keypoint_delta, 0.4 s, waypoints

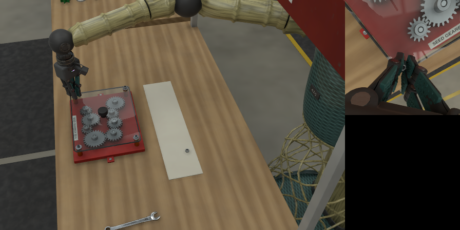R -380 1015 1141, 1 100 -1, -62 0 -79, 8. Base. Camera 1090, 0 71 71, 100 0 0

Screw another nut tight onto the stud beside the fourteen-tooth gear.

R500499499504499482498500521 B500500500
